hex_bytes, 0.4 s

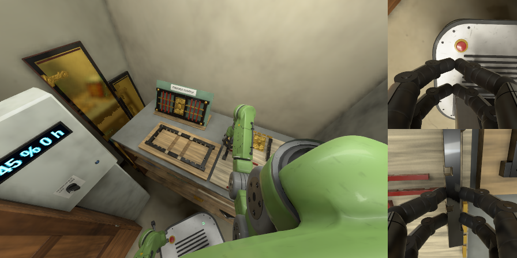R 220 659 427, -4 100 0, -89 -3 45, 11, tips 19 -12 146, 18 15 146, -18 15 146, -18 -12 145. L -194 1011 -19, 0 100 0, 92 0 38, 0, tips 18 9 146, 18 -4 146, -18 -6 146, -18 7 146. Base. Head -22 50. Camera 1503, 0 77 64, 100 0 0

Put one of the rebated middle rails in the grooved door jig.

9B0C3F82F86E8087FAFFF800800800800800800800800800800800800800800800800800800FFF800800800800800800800800800800800800800800800800800
